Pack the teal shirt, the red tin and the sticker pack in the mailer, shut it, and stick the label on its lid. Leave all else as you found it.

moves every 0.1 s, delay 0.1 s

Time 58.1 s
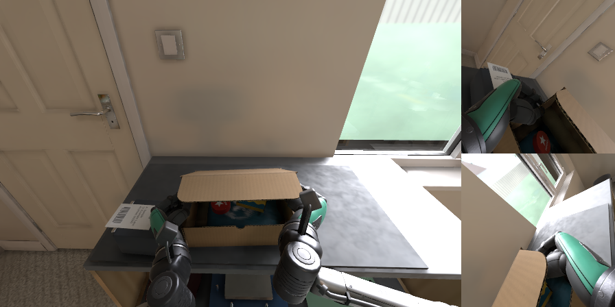C533 R533586343474518595596511524000t516539624i520554625m505553626r488552621l473549609e597584262 L468590342537514592593497463000t516460624i521445626m503445626r488452620l472451609e403600247

R502509496502496495500t500519492i500488495m500489494r500499500e505505484 Lm501511495
R500507498 Lt502481492l495500501
Ll493499501
hold
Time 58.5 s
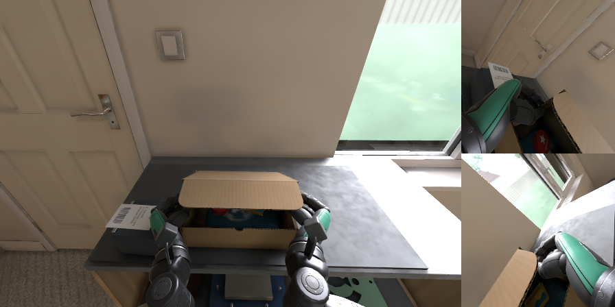C533 R535589342471514595596503529000t517539624i522554625m505553626r488551621l473549609e599588255 L468591342537514592593497463000t514460624i521445626m504445627r488452620l476451609e403600247

Lt503481493l491499501
Rt499510497i499494498m500495498 L502500500t501490497i500507498m500505498l497499501
R499504498t499500500i499500500m500499500e500503495 L501499499t500499500i500501500m500501500l501500500
R499504497t500499500i500501500m500501500r500501500l500501500e500505492 L501499498t500501500i500499500m500499500r500499500l500499500
R499503497t500499500i500501500m500502500r500502500l500502500e499506491 L500499498t500501499i499499499m500499499r500498500l499499500
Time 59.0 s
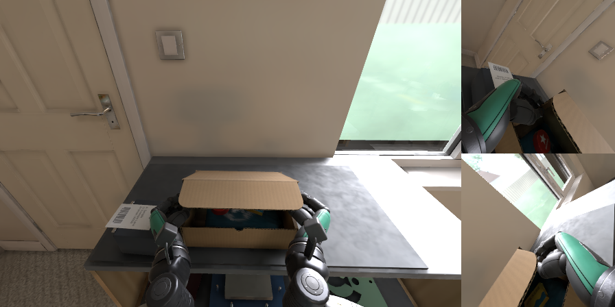C533 R535589341471514595596503529001t518538624i522554626m505554626r488551621l473549609e599588254 L468591341537514592593497463001t514461624i522445627m504445627r488452620l477450609e403600246

R501502495t500498499i500501499m500502499r500503500l500503500e500505490 L498500495t500502499i500498499m500499499r500497500l500498500
R503500491t500497499i500502499m500502499r500503500l500503500e502504489 L496499490i500498499m500498499r500496500l500496500
R507497484t499492500i500509499m500510499r500509500l499513500e506502482 L490498484500501501500t500508500i500491499m500491499r500488501l498488500
R512493476499499499500t498487501i499514500m499515499r500512500l499518501e511501472 L481495479499503503500t501514501i500488500m500487499r500483501l496478501
